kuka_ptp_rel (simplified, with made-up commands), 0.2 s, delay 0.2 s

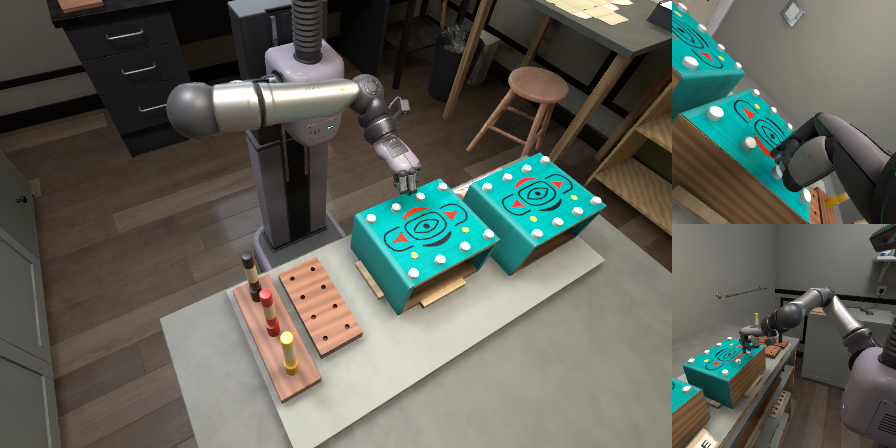R joints 130 37 78 125 -112 -77 94, 464 6 177, 31 9 -95, 95 -1 31, 0, tips 18 37 67, 15 37 104, 5 37 62, -9 34 55. Torso joints 707. Base. Camera 800 -374 708, -50 33 -80, 49 87 4

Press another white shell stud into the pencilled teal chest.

PTP_REL {A1 -0.68, A2 -0.72, A3 -0.86, A4 0.36, A5 -1.29, A6 0.27, A7 1.42}
SET_index({index_x 0.8, index_y -1.1, index_z -0.2})
